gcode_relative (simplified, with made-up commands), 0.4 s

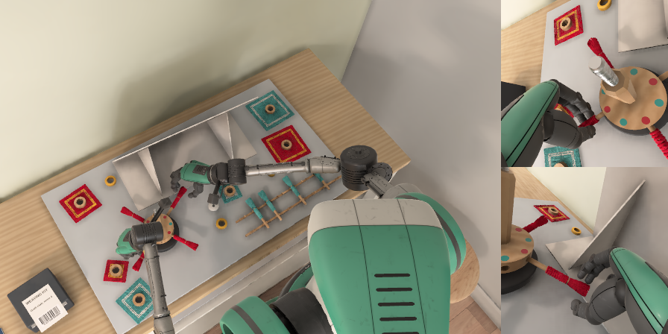R 558 63 852, 9 28 -96, 85 48 22, 33, tips 15 23 124, 24 71 126, 6 71 125, -10 40 66, -22 39 60. L 455 256 858, -26 -14 -96, -83 -48 30, 8, tips 15 -34 125, 24 -57 125, 7 -57 126, -10 -43 56, -22 -42 51. Base. Camera -45 374 2261, 35 -33 -88, -57 -82 8

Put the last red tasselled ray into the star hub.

T1 G91 G1 X13.5 Y-25.2 Z-2.5 A5.2 B2.7 C1.7 S33.1
T2 G91 G1 X0.0 Y0.0 Z0.0 A0.0 B0.0 C0.0 S0.0
